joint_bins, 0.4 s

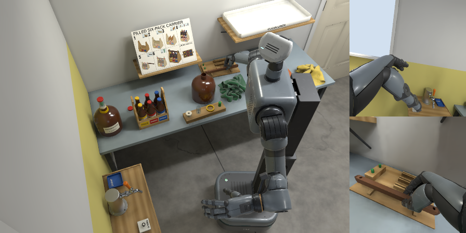R joints -30 39 30 60 67 -22 16, 150 -786 59, 34 7 -94, 27 -96 2, 8, tips 17 33 123, 24 57 125, 6 58 124, -13 41 58. L joints -11 19 79 141 82 -87 32, 313 512 554, 70 -46 -55, -69 -64 -34, 96, tips 17 13 122, 29 -106 123, 6 -107 125, -18 -107 121. Torso joints 855. Base. Camera 385 951 1565, 8 -63 -77, -100 -5 -6

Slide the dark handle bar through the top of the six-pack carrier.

114 84 156 187 38 141 171 0 128 128 128 128 128 128 128 128 128 128 128 128 128 128 127 128 127 128 128 255 128 128 128 128 128 128 128 128 128 128 128 128 128 128 128 128
